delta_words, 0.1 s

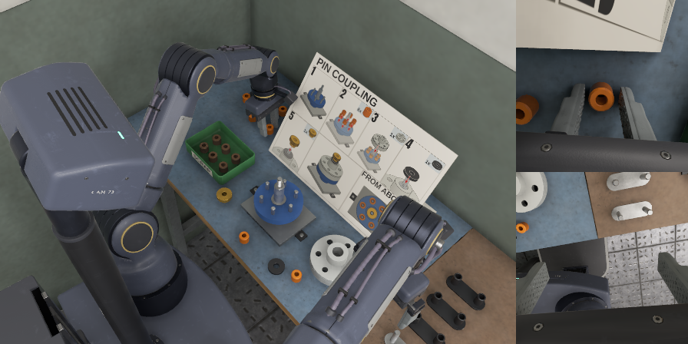R 208 856 374, 0 100 0, 57 0 -82, 110. L 29 1114 977, 10 99 -10, -70 0 -72, 34. Base. Camera 1133, 0 80 59, 100 0 0

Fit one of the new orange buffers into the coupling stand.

R right 0 tipaway 0 L right 1 tipaway 0 close 24 B500500500
